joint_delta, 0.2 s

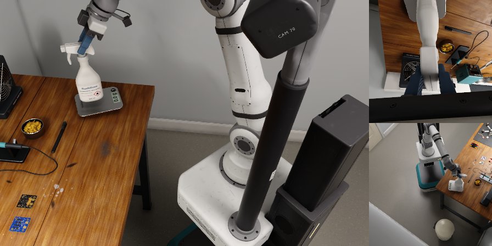R joints -14 16 95 34 53 -71, 598 233 1104, 21 51 -84, -93 38 0, 24. Torso joints 443. Camera -297 587 1736, 51 -46 -73, -64 -77 3

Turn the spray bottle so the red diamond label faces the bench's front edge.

R511520467513562408490
